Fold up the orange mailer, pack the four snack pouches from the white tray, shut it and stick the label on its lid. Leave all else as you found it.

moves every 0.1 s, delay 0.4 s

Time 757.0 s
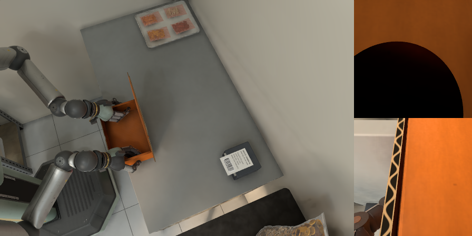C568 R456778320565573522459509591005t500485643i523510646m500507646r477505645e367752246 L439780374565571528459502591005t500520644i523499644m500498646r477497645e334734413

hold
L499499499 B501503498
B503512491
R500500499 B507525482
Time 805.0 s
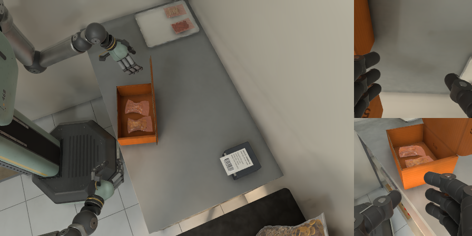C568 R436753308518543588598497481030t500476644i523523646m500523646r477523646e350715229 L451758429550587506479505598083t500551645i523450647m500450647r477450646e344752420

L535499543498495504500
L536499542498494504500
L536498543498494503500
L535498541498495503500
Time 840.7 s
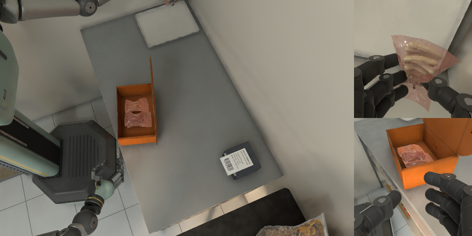C568 R436753308518544588598497481030t500476644i523523646m500523646r477523646e350715229 L495764524538592506459511590015t500518645i523476647m500485647r477488647e406707459

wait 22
Le503495499
hold
L495498492t500496499i500502500m500503499r500501499e502507489
R499499500 L488498479501501498500
L483498468501502497500
L478497462501503497500t500496499i500502500m500503499r500501500
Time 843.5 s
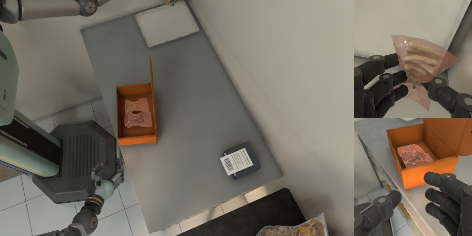C568 R436753308518544588598497481030t500476644i523523646m500523646r477523646e350715229 L495764524538592506459511590015t500518645i523476647m500485647r477488647e406707459

L474496455501503497500i500503500m500504499r500501500
L472497451501503497500t500495498i500503499r500502500
L473497451501504497500i500503499m500504499
L474497452501504497500m500504499
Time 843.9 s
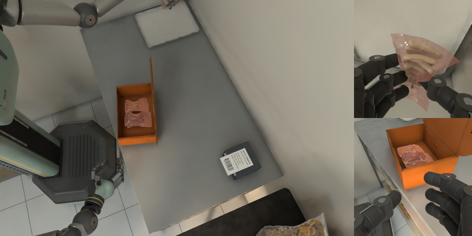C568 R436753308518544588598497481030t500476644i523523646m500523646r477523646e350715229 L491764517541591507460511591013t500516645i523476647m500486647r477489646e404718450

L473497451501504497500t500497499m500503499
L473497452501504497500t500498500i500501500r500499500
L472498451500504496500t500499500
L473497452500503496500
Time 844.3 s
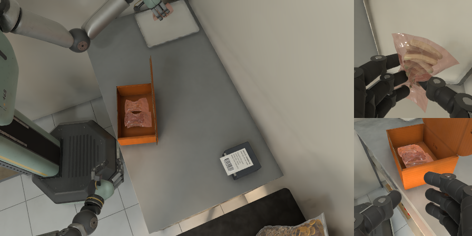C568 R436753308518543588598497481030t500476644i523523646m500523646r477523646e350715228 L480762497545589506465511593011t500515644i523478646m500487647r477490646e392735433

L473497452501503497500t500499500e461513475
L473498451501504497500i500501500m500502500e458511479
L474498453500504497500i500500499e458509482
L476498451500504497500t500499500i500501500e457507486
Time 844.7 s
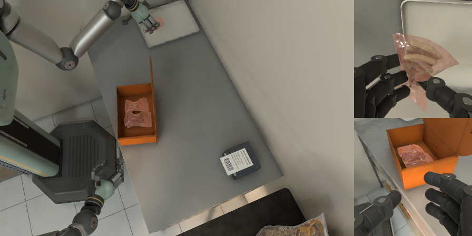C568 R436753308518543588598497481030t500476644i523523646m500523646r477523646e350715228 L469761476551586505470511595010t500515644i523478646m500487647r477490646e378745417

L479497452500504498500
L482497451500505499500i500501500
L486497450499505500500
L490497448498506500500
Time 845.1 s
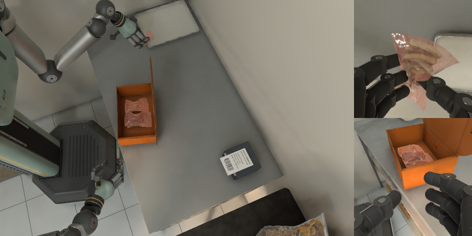C568 R436753308518543588598497481030t500476644i523523646m500523646r477523646e350715229 L457760454555583504475511596011t500516645i523478646m500487647r477490646e360750406

L494497447498506501500
L497497446498506503500
L498498447498505503500
L501500446498504504500
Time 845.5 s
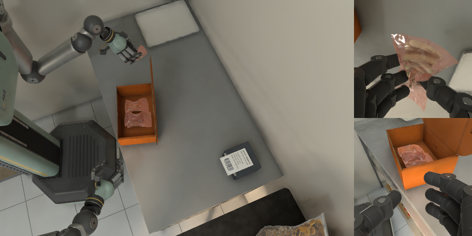C568 R436753308518543588598497481030t500476644i523523646m500523646r477523646e350715229 L450758433557582501482511598011t500516645i523478647m500487647r477490646e342752410

L502502447498502505500e535496523
L504505450499501506500e540495512
L505508452499501506500e538496498
L504517461500501507500e526499487
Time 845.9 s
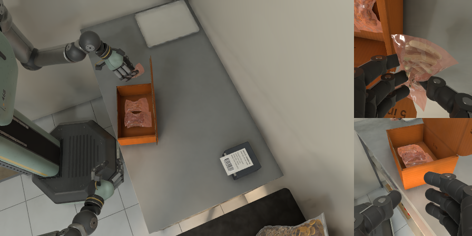C568 R436753308518543588598497481030t500476644i523523646m500523646r477523646e350715229 L449758409554584495489513599011t500516645i523478646m500487647r477490646e340752427

L502530476501500507500
L501536488501500506500
L500534498500500504500
L500528501
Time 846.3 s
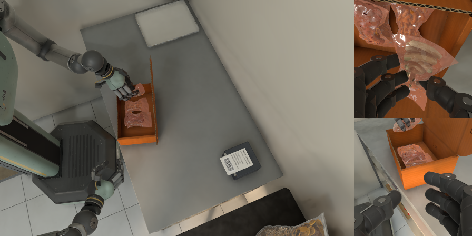C568 R436753308518543588598497481030t500476644i523523646m500523646r477523646e350715229 L450761386547588493490513599011t500516645i523478646m500487647r477490646e356749435

L500520501
L499511501
L499505501
hold
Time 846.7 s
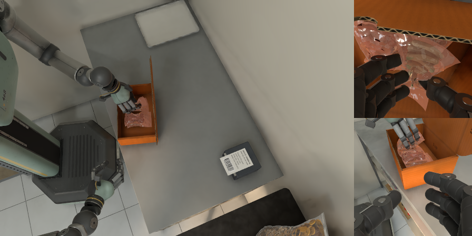C568 R436753308518543588598497481030t500476644i523523646m500523646r477523646e350715229 L451775379539592494489511599011t500516645i523478646m500487647r477490646e357750428

hold
hold
hold
hold
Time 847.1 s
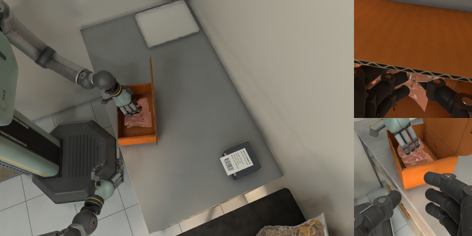C568 R436753308518543588598497481030t500476644i523523646m500523646r477523646e350715229 L451780379539592494489511599011t500515645i523479646m500487647r477490646e354751427

hold
hold
hold
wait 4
Lt500502500i500498501m500499500r500497501
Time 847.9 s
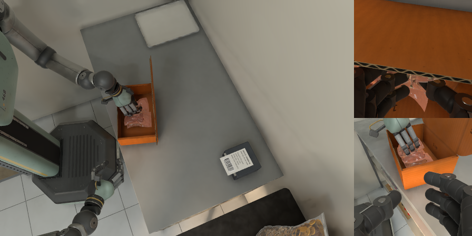C568 R436753308518543588598497481030t500476644i523523646m500523646r477523646e350715229 L451781379539592494489512599011t500515645i523479646m500487647r477490646e354751426

Lt500512501i500491501m500488501r500486502
Lt500523500i500483500m500479500r500474501
Lt500525500i500482500m500479500
Lt500524499i500483500m500480499r500480499
Lt500520498i500487499
Lt500516498i500491499
Li500494499
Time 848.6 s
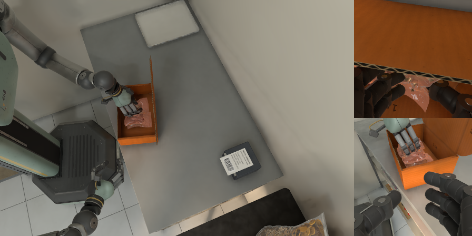C568 R436753308518543588598497481030t500476644i523523646m500523646r477523646e350715229 L451781379539592494489511599026t500523646i523473647m500479648r477479648e354751426

hold
Li500499500
Lt500501501i500501501
Lt500499501i500502501
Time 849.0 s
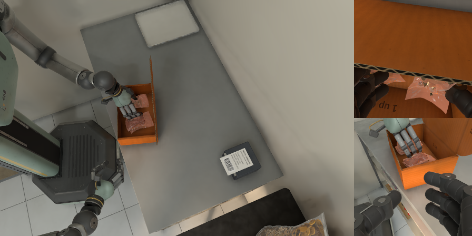C568 R436753308518543588598497481030t500476644i523523646m500523646r477523646e350715229 L451781379539592494489511599067t500545644i523456646m500460647r477460647e354751427

L499492501t500497501i500503501
L499479501t500496501
L498466502500500497500t500495501i500503500
L497458503499500494500t500495501
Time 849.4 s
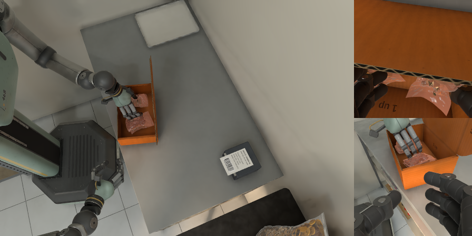C568 R436753308518543588598497481030t500476644i523523646m500523646r477523646e350715229 L451781379539592494489511599073t500550644i523454646m500459647r477459647e354751427

L495461508498499491500t500497500i500503500m500503500r500503500
L495472516498497488500t500495500i500504500
L495485523498496486500t500497500i500502500m500502500r500502500
L496493529497496484500t500486498i500507499m500507499r500507499
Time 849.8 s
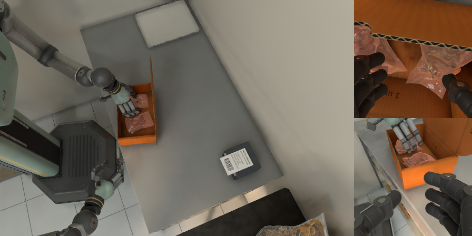C568 R436753308518543588598497481030t500476644i523523646m500523646r477523646e350715229 L451773379540591494489511599070t500547645i523457647m500459647r477459647e357750429

L496497530495495485500t500498500i500502500m500501500r500501500
L497497527492494487500t500492499i500505499m500504499r500504499
L499494523490494488500t500503500i500499500m500498500r500498500e440508475
L500494523490494490500t500503500m500498500r500498500e438509455
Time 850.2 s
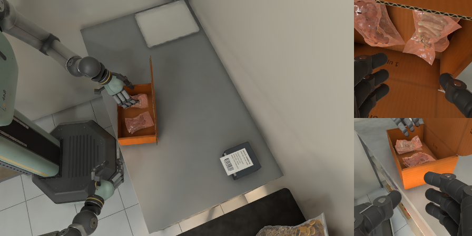C568 R436753308518543588598497481030t500476644i523523646m500523646r477523646e350715229 L449760386555583494488516598063t500542645i523460647m500461647r477461647e355747443

L499496524489493492500e450504454
L498498526486493493500e465500468
L499497527485493493500e477497489
L499496526484493494500e484494504
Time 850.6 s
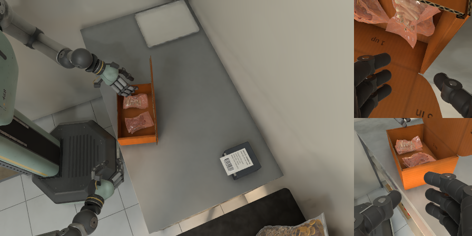C568 R436753308518543588598497481030t500476644i523523646m500523646r477523646e350715229 L449758397571570491484529594054t500536644i523464646m500465646r477465646e335747446

L499495524483493494500e488493510
L500495522483494496500e493495513
L501495519484495498500
L503495517484496500500
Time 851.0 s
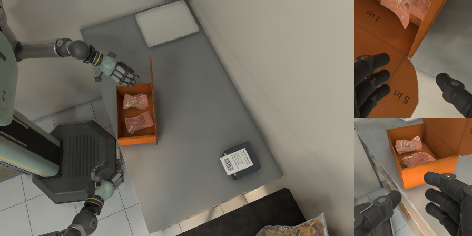C568 R436753308518543588598497481030t500476644i523523646m500523646r477523646e350715228 L449757407579559486479548585059t500539644i523463646m500462647r477463646e318747433

L504495516483496502500
L505495515483496503500
L505495513483497504500
L505495512483497505500
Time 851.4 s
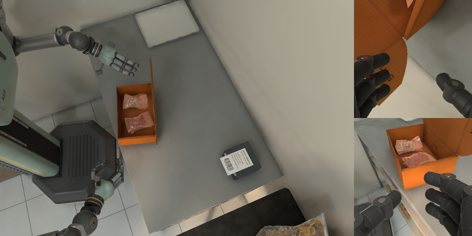C568 R436753308518543588598497481030t500476644i523523646m500523646r477523646e350715229 L449754417584550481475569568059t500539644i523463646m500462647r477462646e315745438

L506495511483498505500
L506496510483499506500
R498500505499499500500t500500501m500499500r500499500 L506496510483499507500
R495502524497497502500t500501500i500499500 L506496509483499507500
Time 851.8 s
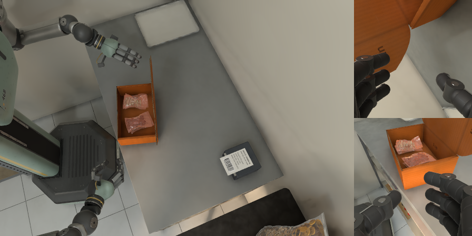C568 R436753308518543588598497481030t500476644i523523646m500523646r477523646e350715229 L451753423584547473469582548059t500539644i523463646m500462647r477462646e319744446

R493503543496494503500t500508498i500496499m500496499r500496499 L507496509483499507500
R494504551496493503500t500502500i500497500m500498500r500498500 L507496508483499507500
R495505553497493502500t500506499m500498500r500497500 L507496508483499508500
R496506553498494501500t500513495i500493498m500493498r500493498 L507496508483499508500
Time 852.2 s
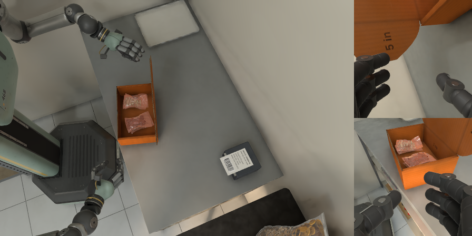C568 R436753309518544588598497482030t500476644i523523646m500523646r477523646e351715229 L454751427580546463461589525059t500539644i523463646m500462647r477462646e326742454

R497506547499494500500t500499501i500501501m500501501r500501501 L507496507485500507500
R498503528i500501501m500500501r500501501 L503497503491500504500
Ri500503501
R498498499500500500500 L498499499
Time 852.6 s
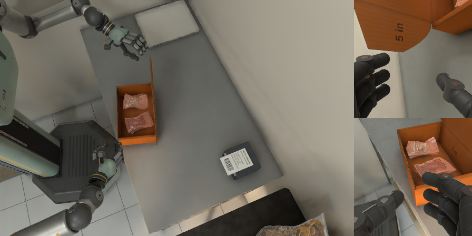C568 R433755329508549587600500491024t500479644i523520646m500521646r477521646e362721233 L457749430576544452451587501059t500539644i523463646m500462647r477462646e332741459

hold
hold
R500500500
hold
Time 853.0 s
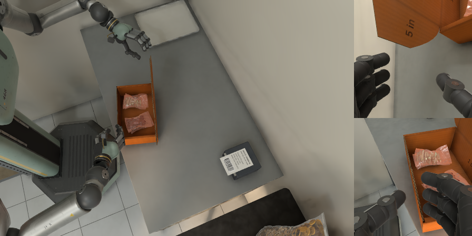C568 R433757342503550587600500497022t500481644i523519647m500520647r477520647e369727240 L459749432573541446445583488059t500539644i523463646m500462647r477462646e337740461

R500500500
hold
hold
hold
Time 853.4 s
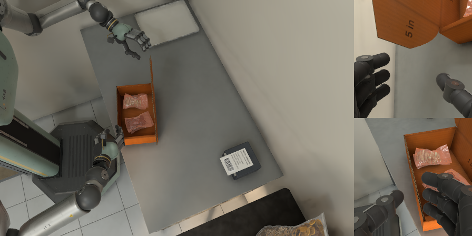C568 R433757341503550586600500497023t500479645i523520646m500520647r477520647e369727240 L459749432574541446445583489059t500539644i523463646m500462647r477462646e337740461

hold
R499499501 L499499501 B500499500
R498499503 L498499503 B500497500
R498500504 L498499505 B501495500
R498500505 L498499505 B501494500
R498500506 L498499506 B501493500
R497499508 L497499508 B501491500
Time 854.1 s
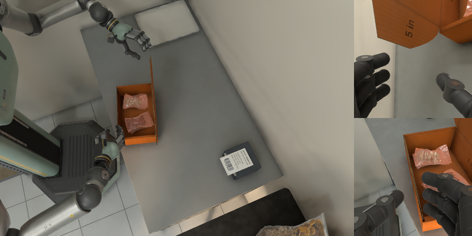C568 R433757342503550586600500497023t500479645i523520646m500520647r477520647e369727240 L459749432574541446445583489059t500539644i523463646m500462647r477462646e337740461

R496499510 L496499510 B502490500
R496500510 L496499510 B502489500
R496500511 L497500511 B502488500
R496499512 L497499512 B502487500
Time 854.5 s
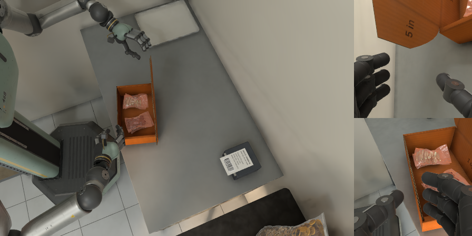C568 R433757341503550586600500496023t500479645i523520646m500520647r477520647e370728239 L459749432573541446445583489059t500539644i523463646m500462647r477462646e337739460

R496499513 L496499513 B502486500
R495499513 L495499513 B502486500
R495500515 L495499515 B502485500
R495499515 L495499515 B502484500
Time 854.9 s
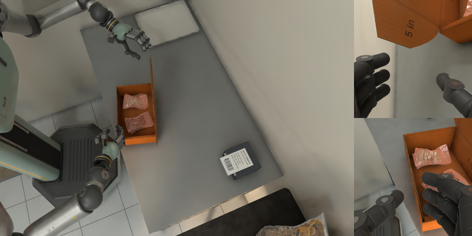C568 R433757342503550586600500496023t500479645i523520646m500520647r477520647e372730236 L459749432574541446445583489059t500539644i523463646m500462647r477462646e337738457

R496499515 L495499515e501497505 B502484500
R495500515 L495499515 B503484500
R495500516 L495499515 B503483500
R495499516 L496499515 B502483500
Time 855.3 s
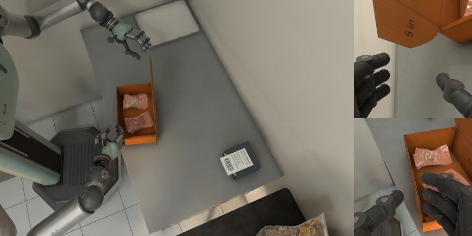C568 R433757342503550587600500497023t500479645i523520646m500520647r477520647e374733234 L459749432574541446445583489059t500539644i523463646m500462647r477462646e337736454

R495499515 L496499516 B502484500
R495499515 L495498515 B502484500
R495499516 L495499515 B503484500
R495500514 L495499514 B502484500
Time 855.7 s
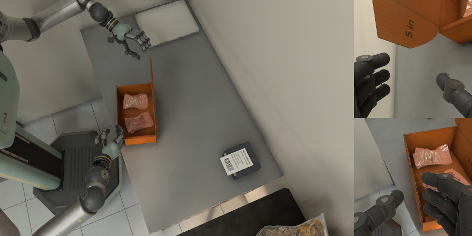C568 R433757342503550586600500496023t500479645i523520646m500520647r477520647e377736231 L459749432574541446445583489059t500539644i523463646m500462647r477462646e338734449

R496500513 L496499514 B502485500
R496499513 L496499513 B502486500
R495499512 L496499512 B502487500
R496499511 L496500512 B502488500
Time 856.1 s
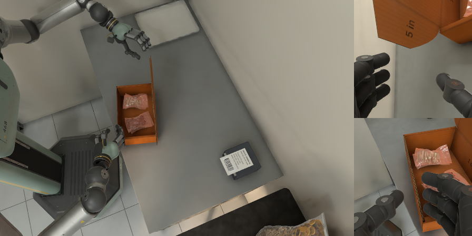C568 R433757342503550587600500496023t500479645i523520646m500520647r477520647e380738229 L459749432574541446445583489059t500539644i523463646m500462647r477462646e339732445

R496499511 L496499511 B502488500
R497499509e501505511 L496499508 B502490500
R497500508e500504510 L497499507 B501491500
R497500507 L497499507 B501492500
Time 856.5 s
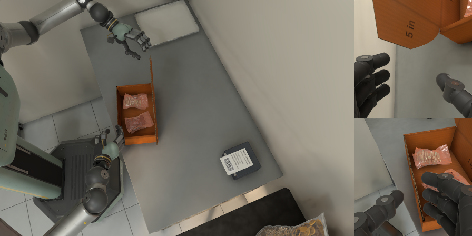C568 R433757341503550587600500496023t500479645i523520646m500520647r477520647e382740227 L459749432574541446445583489059t500539644i523463646m500462647r477462646e340730441

R497499506 L497499506 B501493500
R498500503 L498499504 B501495500
R499500502 L499498502 B500497500
L499498501 B500498500
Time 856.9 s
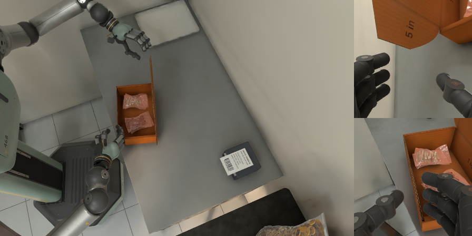C568 R433757341503550587600500496023t500479645i523520646m500520647r477520647e384742226 L459749431574541446445583489059t500539644i523463646m500462647r477462646e341728439

hold
hold
R499500503 L500499499499500501500
R499503521500497500500 L506499499495501506500e510490512
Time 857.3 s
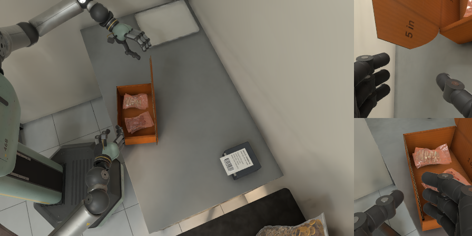C568 R433757341503550587600500496023t500479645i523520646m500520647r477520647e385743226 L459749431574541446445583489059t500539644i523463646m500462647r477462646e341727437

R500505541500495500500 L512500499491501511500e520480522
R501506551500494500500 L515501501489501513500e525475524
R499508549500494500500 L515502501488501513500e528475521
R498514536500495500500 L514501500488501514500e531475519
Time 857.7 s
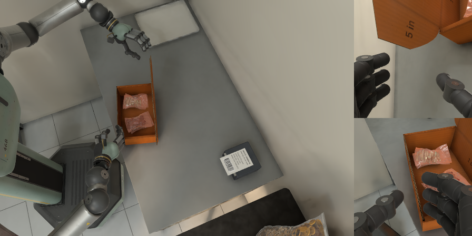C568 R433757342503550587600500496023t500479645i523520646m500520647r477520647e385743226 L459749431573541446445583488059t500539644i523463646m500462647r477462646e342727437

R498521520500497500500 L513500499488501514500e533476515
R499527508 L513500499488501514500e536477512
R499528501t500502500i500499500m500498500r500498500 L513501500488502513500e540478507
R499519498t500505500i500495500m500495500r500494500 L513501500488502513500e545479503
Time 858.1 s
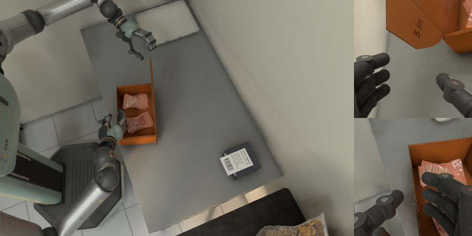C568 R433760362496550587600500505023t500479645i523520646m500520647r477520647e393746243 L465750432564544438431569477059t500539644i523463646m500462647r477462646e351718446

R499507498m500495500 L514501500489501513500e548479498
R499501499t500505500m500495500r500494500 L512501500490501512500e546479494
R500500499t500505500i500495500m500495500r500494500 L509501498492501510500e543480493
R499500499t500505500i500495500m500495500r500494500 L507501498493501508500e541479491
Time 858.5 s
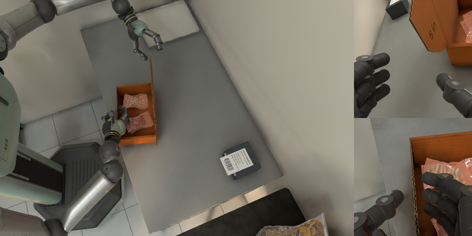C568 R432771367493550586600501508023t500479645i523520646m500520647r477520647e392747247 L471751431553544428418548468059t500539644i523463646m500462647r477462646e366708452

R499500499t500505500m500495500r500494500 L506501496494501507500e541478488
Rt500505500i500495500m500495500r500494500 L505501496495501507500e537479486
Rt500505500i500495500m500495500r500499499 L505499499496500506500e532482486
R499500499t500505500i500495500m500494500r500500499 L505499502497499505500e523487489
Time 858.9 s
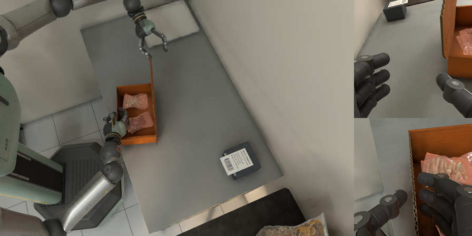C568 R433774367493550586600501508012t500484645i523515646m500514647r477513647e392747247 L477751432545540420411527464059t500539644i523463646m500462647r477462646e385699451

Rt500505500i500495500m500498500 L504499501497500505500e514491493
R498502499t500509496i500496498m500495497r500493498 L504501497495501506500e512495492
R499507499t500520488i500489495m500488494r500486495 L507502494492501509500
R499512499t500530479i500483490m500481490r500480491 L509502486492501509500
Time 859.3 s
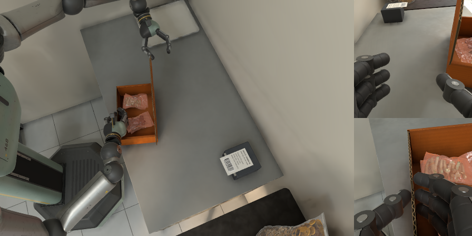C568 R433774367493550586600500507002t500489645i523509647m500509647r477509648e391747247 L480752431540537416408515463059t500539644i523463646m500462647r477462646e400691446

R499517498t500531479i500482491m500481491r500480491 L507502470496501505500
R498520498 L504502465499500502500
Rt500530480 L501501479
L500501494
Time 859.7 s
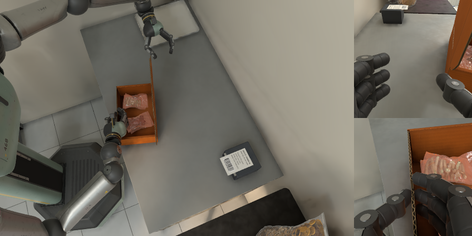C568 R433774368494550587600500507000t500492645i523507647m500508647r477508646e391747247 L483752431536533413407503463059t500539644i523463646m500462647r477462646e406688442

hold
hold
hold
hold
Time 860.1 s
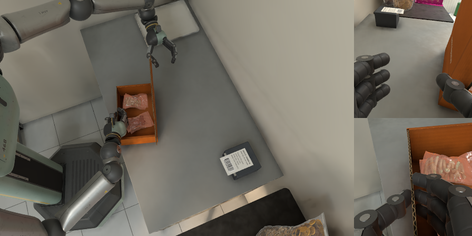C568 R433774368494550586600499507000t500493644i523507646m500507646r477507646e392747248 L485752420534532412407497463059t500539644i523463646m500462647r477462646e409690439

L501498500
hold
hold
hold
hold
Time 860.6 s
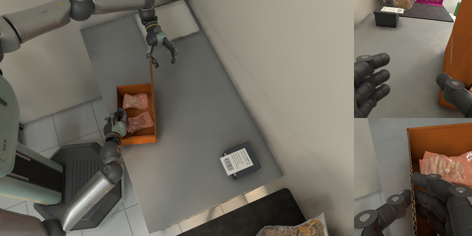C568 R433774368494550586600499507000t500493644i523507646m500507646r477506646e392747248 L485753420534532412407497463059t500539644i523463646m500462647r477462646e409691439

hold
hold
hold
hold
hold
L500500500
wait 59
R498518498 L491500498e486504511
R498517498 L481500496499501499500e472510519
R498516498 L476499495e463517522
R498515498 L478498493500500499500e458520521
R498514498 L480496493501500499500t500501501e455517519
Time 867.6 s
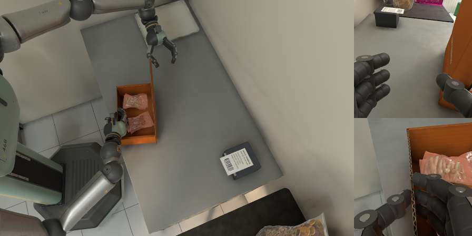C568 R433774368494550586600499507000t500493644i523507646m500507646r477506646e392747248 L485752420534532412407497463059t500539644i523463646m500462647r477462646e409690439

L479494490500500498500e454513517
L479492486500500498500e455509515
R498514498 L482489482500501499500e464505510
L486487478499502501500t500501500m500501500r500501500e478503506
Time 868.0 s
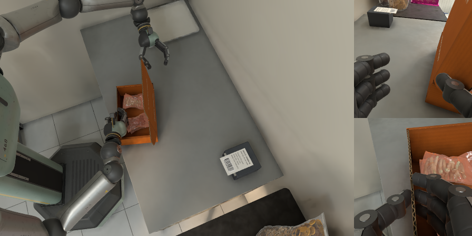C568 R433774368494550586600499507000t500493644i523507646m500507646r477506646e392747248 L476752418534531411407498464059t500539644i523463646m500462647r477462646e394697447

L493486475499505502500t500501500i500501500m500502500
L498487473499509503500t500502500
L502490475499509502500r500501500e521492498
L504493479499508501500t500503500e519489498
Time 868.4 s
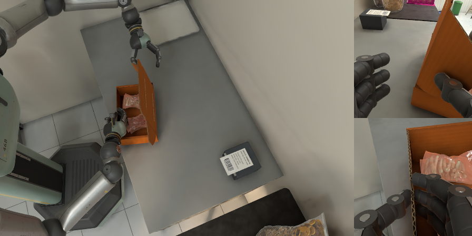C568 R433774368494550586600499507000t500493644i523506646m500507646r477507646e392748248 L467749412533532411406500465057t500537645i523463646m500462647r477462646e376701453

L503495482499507500500t500503500e519491497
L503496483499507500500t500501500e519493495
L503497485t500496500i500504500m500504500r500504500e510496498
L504498487i500507500m500505500r500505500
